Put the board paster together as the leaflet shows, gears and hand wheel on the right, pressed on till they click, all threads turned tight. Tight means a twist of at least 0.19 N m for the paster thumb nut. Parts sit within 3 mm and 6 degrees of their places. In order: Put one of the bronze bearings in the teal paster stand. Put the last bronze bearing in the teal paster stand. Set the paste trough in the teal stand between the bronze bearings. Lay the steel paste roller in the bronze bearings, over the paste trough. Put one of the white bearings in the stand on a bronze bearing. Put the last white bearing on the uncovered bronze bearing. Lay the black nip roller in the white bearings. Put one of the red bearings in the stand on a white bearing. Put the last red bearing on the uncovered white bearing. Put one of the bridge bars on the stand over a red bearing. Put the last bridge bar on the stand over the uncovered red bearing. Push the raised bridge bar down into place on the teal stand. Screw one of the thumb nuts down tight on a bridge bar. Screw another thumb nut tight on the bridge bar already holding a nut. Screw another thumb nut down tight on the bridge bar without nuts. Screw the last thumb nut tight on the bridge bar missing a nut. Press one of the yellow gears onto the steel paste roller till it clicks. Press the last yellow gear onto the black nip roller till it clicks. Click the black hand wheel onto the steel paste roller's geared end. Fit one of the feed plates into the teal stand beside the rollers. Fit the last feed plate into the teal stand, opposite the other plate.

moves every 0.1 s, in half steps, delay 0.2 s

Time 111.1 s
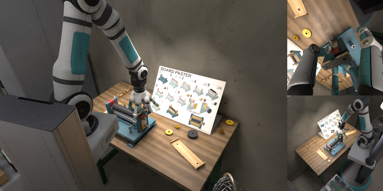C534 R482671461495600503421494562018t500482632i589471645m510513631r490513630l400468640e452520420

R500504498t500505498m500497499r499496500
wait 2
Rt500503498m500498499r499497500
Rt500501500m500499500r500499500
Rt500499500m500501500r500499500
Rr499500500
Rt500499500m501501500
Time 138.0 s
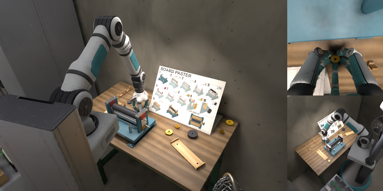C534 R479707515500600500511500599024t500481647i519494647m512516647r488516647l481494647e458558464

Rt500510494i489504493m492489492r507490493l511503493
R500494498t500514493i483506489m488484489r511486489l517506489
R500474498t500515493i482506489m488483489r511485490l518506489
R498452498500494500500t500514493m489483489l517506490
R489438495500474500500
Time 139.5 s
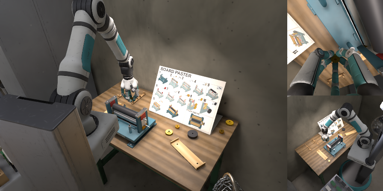C534 R464677509500600501412500547020t500482647i517494646m510515647r490515646l484495646e444533447

R465452486500420502500
R464452484500420500500
R466452484500420500500
R466452484500418500500
R465452486500418500500
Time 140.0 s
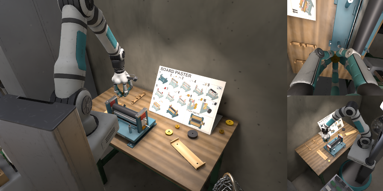C534 R454665506500600500402500478020t500482647i517494646m511515647r490515646l484495646e439526439

R464452484500420500500
R465458486500422502500
R473492487498436502500
R483526490500456500500i483507489m490482489r509484490
R491536495500476500500
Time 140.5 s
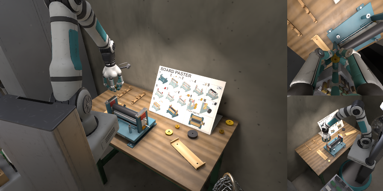C534 R444653502500600500445500416020t500482647i517494646m511515647r490515646l484495646e434520428

R498528498
R502516498
R502508496
hold
hold
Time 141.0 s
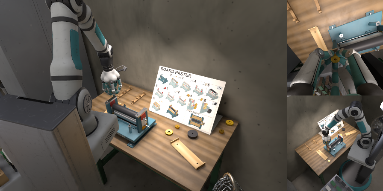C534 R442660501500600500465500406020t500482647i517495646m511515647r490515646l484495646e433522433

hold
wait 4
R500504496
R500512498
R500514498
R500512498500506500500
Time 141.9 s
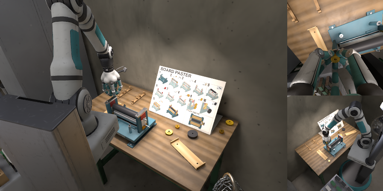C534 R441662501500600500464500407020t500482647i517495646m511515647r490515646l484495646e433523434

R500506496500542500500
R500500496502582500500r508484490
R500500496502600500500m491481489
R502500496500604500500
R502498496498576500500
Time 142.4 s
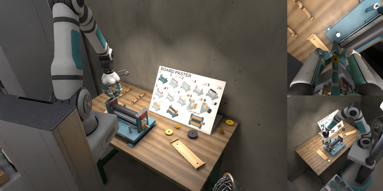C534 R441664501500600501429501429020t500482647i516495646m511515647r490515646l484495646e433523435

R500498496500534500500
hold
hold
R500500496500494500500t500510495i488505493m493487492r506488493l512504493
R500500498500482500500t500503498i496502498m498496498r502496498l504501498
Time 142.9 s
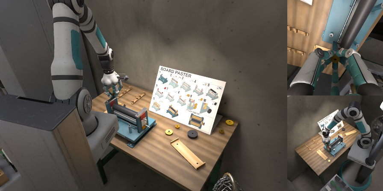C534 R441664501500600500406500467020t500482647i516494646m511514647r490515646l484495646e433523435

R499498506500452500500t500499500i501500500m501500500r500501500l500501500
R500498514500422500500m501500500r500501500l499501500
R499496522500410500500r499501500
R497496526502412500500t500499500i498499499m500499499r499501500l498499500
R489498527502444502500t500496500i499498498m499498498r498503500l496499500
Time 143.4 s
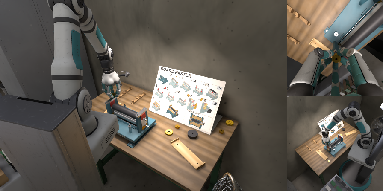C534 R441664503500600499434500425027t500481647i522495648m515520649r489516647l483495646e433524437

R483498526t500493500i503497498m499497496r496505500l493497500
R483500528t500491500i509496499m498496494r494508500l491497500
R486498533t500490500i513496499m496496493r493509500l489496500
R494498534t500489500i512497501m497495493r493510501l489496501
R504496533m500493494r495507500l491497500
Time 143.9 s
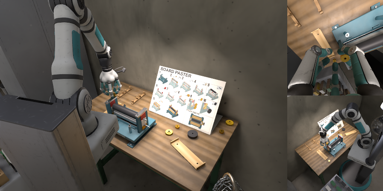C534 R437664508500600499454499411048t500473647i526491646m522534649r484522646l475492646e432526440

R515496524m501494496l495498500
R520498514i501500500r499501500
R524498503m504497501
R523498493m506498503
R520500482m508500504
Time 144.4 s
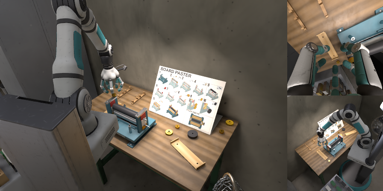C534 R440664515500600499454499411054t500463647i535489646m515528641r478530647l465489646e433528443

R515500474m510501504
R508500469m511505505
R500502466m509509505
R491502473m509510505
R484500480m506510504
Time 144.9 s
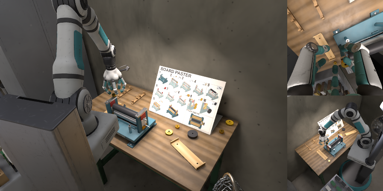C534 R443663509500600500454500411056t500463647i535489646m525522645r478530647l465489646e434526440

R481498492m501507502
R479498504m493502500
R484498514m494498499
R489498523m492496498
R495498528m489493497
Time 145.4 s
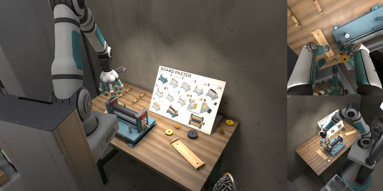C534 R438664508500600500454500411063t500463647i535489646m530534649r478530647l465489646e433526439

R503498530m488489496
R513498526m491485496
R522498517502498500500m494487496
R524498505m497491498
R523498491m501495499
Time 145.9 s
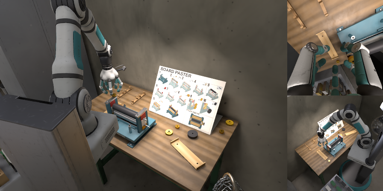C534 R439664515500600500454500411055t500463647i535489646m515529645r478530647l465489646e433528443

R518498480m504498501
R515500474m507501502
R507500471m509505503
R500502468m509508504
R499502476m509513505
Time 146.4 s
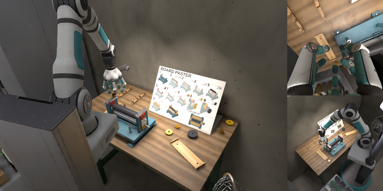C534 R443663511500600500455500411049t500463647i535489646m516518642r478530647l465489646e434527441

Rm509515506
Rm507515505
Rm503511503
Rm497505500
Rm494499499
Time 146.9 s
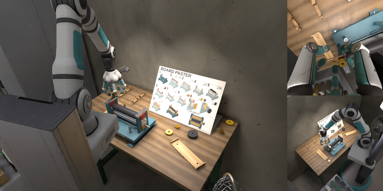C534 R443664508500600500455500411061t500463647i535489646m528531648r478530647l465489646e434526440

R496498496m494496498
R489498489
R483498490m495496498
R478498497m493497499
R479496510
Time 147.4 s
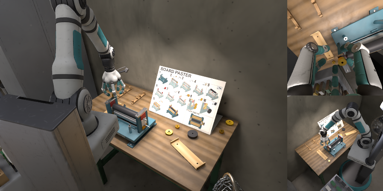C534 R441664507500600500455500411060t500463647i535489646m526531647r478530647l465489646e434526439

R483496522m491497498
R491498529m491495497
R499498530m492490497
R509498527m494489497
R518498520m498489498
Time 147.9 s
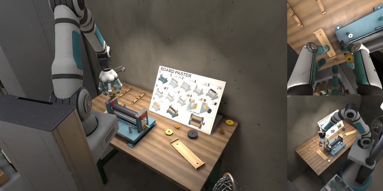C534 R437664511500600500454500411061t500463647i535489646m519537647r478530647l465489646e432527441

R523498509m502491499
R524498499m506494500
R522498486m505499501
R517498478m507502502
R509500471m508505503
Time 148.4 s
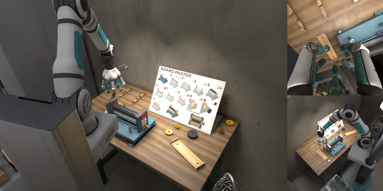C534 R442664514500600500454500411051t500463647i535489646m514522643r478530647l465489646e434528443

R502500466m509508504
R494502467m508512504
R487502474m508513504
R482500486m503515503
R476500497m499512502
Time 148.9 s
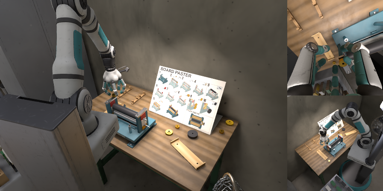C534 R442664507500600500455500411058t500463647i535489646m528524646r478530647l465489646e434526439

R479498510m496508501
R486498518m495503500
R493498523m495499499
R499498526m494494499
R507498525m494490498
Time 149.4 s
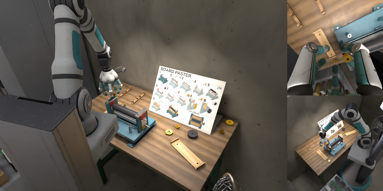C534 R437664510500600500455500411066t500463647i535489646m527540648r478530647l465489646e432526440

R516498520m493487498
R523498511m496485498
R526498501m499486498
R524498487m503489499
R519500476m506494500
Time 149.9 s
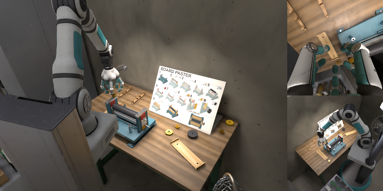C534 R440664515500600500454500411057t500463647i535489646m513533646r478530647l465489646e433529444

R512500469m508499501
R504500466m512502503
R499502470m511507504
R500502480m510511505
Rm509514505
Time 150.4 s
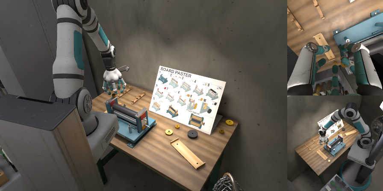C534 R443664510500600500455500411050t500463647i535489646m520516642r478530647l465489646e434527441

Rm506512503
Rm502509502
Rm494503500
R500498496m492499499
R493498491
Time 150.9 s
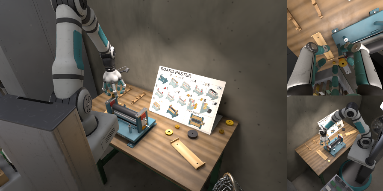C534 R443664508500600500455500411062t500463647i535489646m528532648r478530647l465489646e434526440

R485498488m495498499
R481498494m494499499
R479498504m493499498
R480498516m492498498
R485498524m490496498
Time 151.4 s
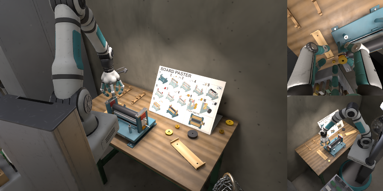C534 R439664507500600500455500411062t500463647i535489646m527533648r478530647l465489646e433526439

R495496530m490492497
R505496531m493489497
R514498522m494490497
R518498514m500490498
R522498503m504493500
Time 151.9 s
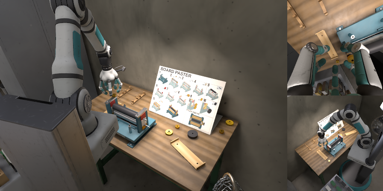C534 R437664513500600500454500411057t500463647i535489646m515533645r478530647l465489646e432528443

R523498493m506496501
R520498482m506501502
R515500474m509504503
R506500468m508507503
R498500466m508510504
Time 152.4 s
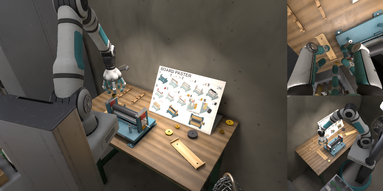C534 R443664512500600500455500411051t500463647i535489646m517521644r478530647l465489646e434528442

R489500471m507513504
R482500480m507513504
R479500492m502511502
R477500503m498508501
R482498514m496503500
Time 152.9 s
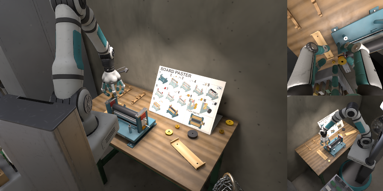C534 R441664507500600500455500411061t500463647i535489646m529530648r478530647l465489646e434526439

R490498521m493500499
R497498526m492496498
R503498529m491492498
R511498523m491487497
R520498516m494484497
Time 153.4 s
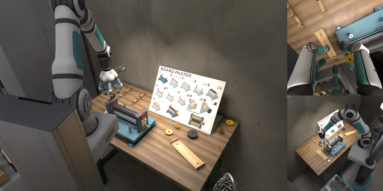C534 R437664512500600500454499411066t500463647i535489646m523543648r478530647l465489646e432528443

R524496505m499485498
R525498493m503489499
R520500480m505494500
R515500474m506499501
R508500469m508503503
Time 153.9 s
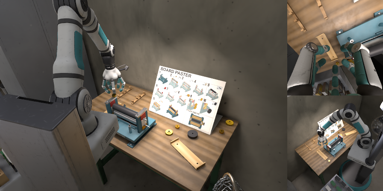C534 R442664514500600500454500411052t500463647i535489646m514524644r478530647l465489646e434528443

R500500464m508507504
R496500461500492500500m507511504
R495502459500484500500m508513505
R493502459500482500500m506514504
R494498467500482500500m499508501
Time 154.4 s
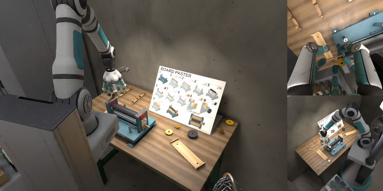C534 R442664505500600500460500408057t500463647i535489646m525525646r478530647l465489646e434525438

R498498480m496502499
Rm495499499
R502498496500500500500
hold
Rt500503500i499500500m499499500r501498500l501500500
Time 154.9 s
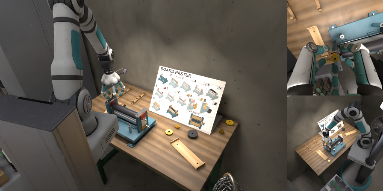C534 R442664501500600500468500405058t500463647i535489646m522530647r478530647l465489646e434524436

Rt500506500i496501500m497496500r503496500l504501500
Rm497496500r503496500
R502498498500502500500t500506500i496502500m497496500r503496500l504502500
R502498498500504500500t500506500i496502500m497496500r503496500l504502500
R500498498500504500500t500506500i496501500m497496500r503496500l504502500
R500498498500504500500t500506500i496501500m497496500r503495500l505501500
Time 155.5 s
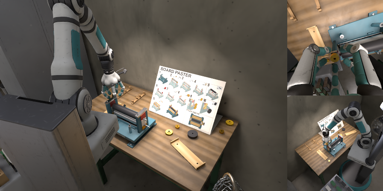C534 R442664501500600500467500406046t500471647i531490646m519526647r482525647l469490647e434524436

Rt500506500i496501500m497495500r503495500l505501500
R502500496500510500500t500506500i496501500m497495500r503495500l505501500
R502500496500546500500t500506500i496501500m497495500r504495500l505502500
R500498498502584500500t500506500i495501500m496495500r504495500l505502500
R500498498502600500500t500500499i495502500m496495499r504495499l505502500
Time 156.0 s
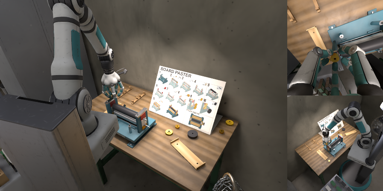C534 R442664501500600500462500408031t500479647i526492647m515520647r486519647l475492647e434524436

R500498496500602500500i495502500m496495499r504495499l505502500
R500498496500604500500i495502500m499499500r501499499l505502500
R502498498500604500500i495502500l501500500
R502498498500604502500i495502500
R502498498500604502500t500502499i497501498m497497498r501494498l506501497
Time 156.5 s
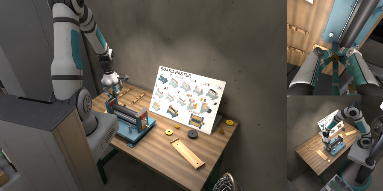C534 R441664501500600500402500483023t500480647i519494647m512515647r490517647l481495648e433524436

R502498498500604500500t500507497i490504494m493491494r506488494l513503494
R502498498500602500500t500511494i484506490m489486490r510484490l519505490
R502498496500596500500t500512494i482507489m487485489r511483489l521505489
R502498496500560500500t500509495i485506491m488488491r508486491l517504490
R500496496500520500500t500510495i484507490m486487490r508484490l519503490
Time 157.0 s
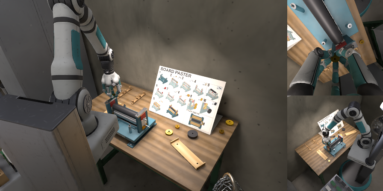C534 R441664501500600500424500566020t500482646i517493647m512513646r491515647l482496647e434524436

Ri483508489m484487489r508482489l520503489
Rl520502489
R500496496500508500500
R502496496500544500500
R502496496500584500500
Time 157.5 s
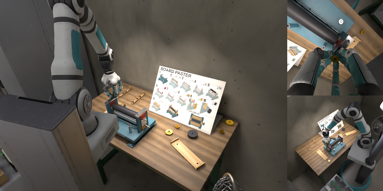C534 R441664501500600500445500584019t500483646i516493646m513512646r492515646l483496647e434524436

R502496496500600500500m484488489
R502496496500604500500
R500496496500606500500t500511494i484510489m482490489r506481489l519501489
R500496498502606500500i485512490m479491489r503480490l519499490
R502496498502604500500i489514491m478493490r501478490l521495489
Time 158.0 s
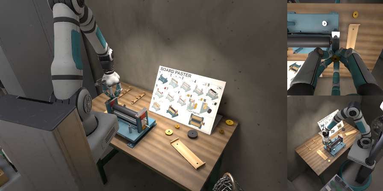C534 R441665501500600500523500597020t500483646i515491646m516510646r495517646l483499646e433524436

R502496496500604502500i491517492r498477490l522491489
R502496496500606502500t501511494i492519492r497477490l522490489
R502496496500606500500t501511494i492521491r495476490l522488489
R502496496500600500500t501511494m479494490l522487489
R502496496500564500500
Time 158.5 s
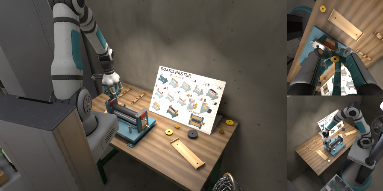C534 R441665501500600500594500535019t500482646i512488645m514510646r499517645l483502646e434524436

Rt501512494m477496490r492476491l523487489
Rt501513493i490515492m480498492r492478492
Rt501514492l525487488
Rt501511494i491506495m488496494r497484494l520493491
R499496492500504500500t500504498i497504498m495499498r499495498l507498498
Rt500499500i500500499m500501500r499500500l500499500
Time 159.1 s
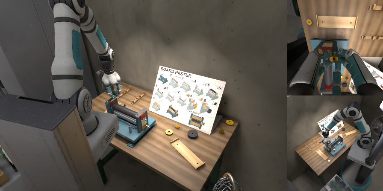C534 R442665502500600500600500499017t500481646i515494645m512508645r500516645l480502646e434524436

Ri501500500r499500500l499499500
R501494492t500499500r498499500l499498500
R501474494t500499500i500500499m499501499r497499500l499498500
R499454494500494500500t500497500i502500499m499503499r496501500l497498500
R483452490500472500500t500493500i506499500m502508500r491505500l494495500
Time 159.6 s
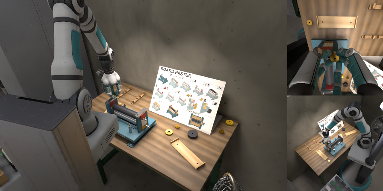C534 R442662501500600500600500497022t500479647i517493646m515510646r499518645l479502646e433523434

R463464486500450500500t500494500i508498501m503510501r489505501l495493500
R449484484500432500500t500497500m502509501r490503501l497493500
R446500484500422500500r493501501l499495500
R444514481500420500500m500503501r496500501
R444522479500418500500l500498501
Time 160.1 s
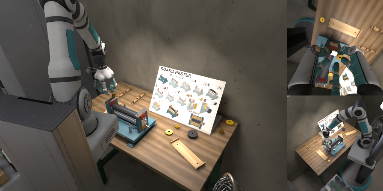C534 R433655498500600500592500539036t500473647i524492646m516519646r488522646l474495646e430519427

R444534479500418500500i501500500l500499500
R444546479500420502500r499500500
R444558479500420502500
R442570479500418500500
R442576481500418500500
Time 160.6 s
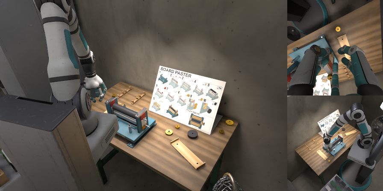C534 R415667493500600500531500595038t500473647i525491646m516522647r485522646l474492646e423522433

R446578482500424502500
R461580485500444502500
R477578489502466502500
R491558493502484502500
R498534496
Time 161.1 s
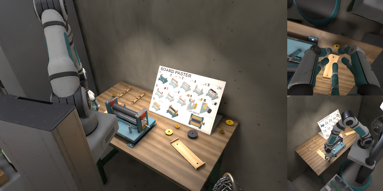C534 R403687489500600500473501596038t500473647i526491646m516522647r484522646l474492646e415531445

R502516498
R502506498500500500500
R500502498
hold
hold
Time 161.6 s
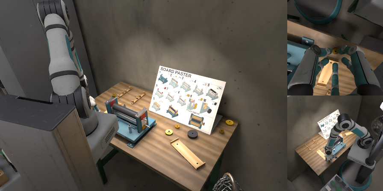C534 R402695489500600500469500595038t500473647i526491646m516522647r484522646l474492646e412537452

hold
R502502498500484500500
R502508500500468500500
R500516502500452500500
R500522502502444500500
R500534502502460500500
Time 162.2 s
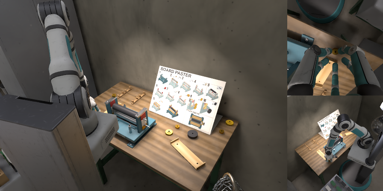C534 R402696489500600500454500589038t500473647i526491646m516522647r484522646l474492646e412539454

R502544498500482500500
R502536498
R500522498
R500508496
hold
